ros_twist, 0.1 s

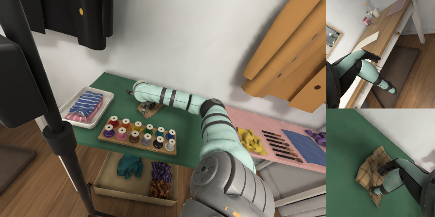R 500 -530 14, 0 1 -100, 3 -100 -1, 46, tips 13 10 105, 18 68 105, 4 69 105. L 666 221 168, 0 0 -100, -99 -16 0, 81, tips 13 10 103, 18 -89 104, 3 -89 105. Base. Head -55 30. Camera 213 -75 497, 31 -71 -63, -78 -57 26

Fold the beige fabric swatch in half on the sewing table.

right_twist: {linear: {x: 0.000, y: 0.000, z: 0.000}, angular: {x: 0.00, y: 0.00, z: 0.00}}
right_gripper: {position: 0.041}
right_thumb: {thumb_x: -0.003, thumb_y: 0.033, thumb_z: -0.001}
right_index: {index_x: 0.000, index_y: -0.026, index_z: 0.000}
right_middle: {middle_x: -0.001, middle_y: -0.025, middle_z: -0.001}
left_twist: {linear: {x: 0.000, y: 0.000, z: 0.000}, angular: {x: 0.00, y: 0.00, z: 0.00}}
left_gripper: {position: 0.081}
left_thumb: {thumb_x: 0.000, thumb_y: 0.000, thumb_z: 0.000}
left_index: {index_x: 0.000, index_y: 0.000, index_z: 0.000}
left_middle: {middle_x: 0.000, middle_y: 0.000, middle_z: 0.000}
cmd_vel: {linear: {x: 0.000, y: 0.000}, angular: {z: 0.00}}
head: {pan: 0.00, tilt: 0.00}
